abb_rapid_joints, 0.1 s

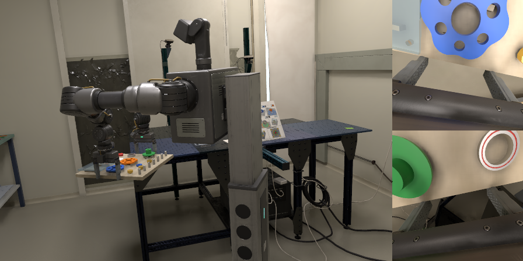R joints 91 29 -111 92 -71 0 58, 544 -244 96, 0 -2 -100, 100 8 -1, 101. L joints 93 14 -113 95 -69 0 -95, 515 125 95, 0 2 -100, -100 -8 0, 102. Torso joints 782. Base. Camera -453 1210 574, 41 -89 -20, -91 -41 -7
T_ROB_R: MoveAbsJ [91.4,28.7,-111.1,91.9,-70.8,0.1,58.4], vmax, fine, tool0;
T_ROB_R: g_MoveTo 101.1;
T_ROB_L: MoveAbsJ [92.5,14.0,-113.2,94.6,-68.5,0.5,-95.1], vmax, fine, tool0;
T_ROB_L: g_MoveTo 101.5;
Set_torso [781.6];
Set_base [0.0,0.0,0.0];

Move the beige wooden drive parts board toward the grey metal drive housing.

T_ROB_R: MoveAbsJ [91.4,28.5,-109.7,93.0,-69.4,1.0,59.5], vmax, fine, tool0;
T_ROB_R: g_MoveTo 101.3;
T_ROB_L: MoveAbsJ [92.6,13.8,-111.7,95.2,-66.8,0.3,-93.9], vmax, fine, tool0;
Set_base [8.8,-0.1,-1.2];
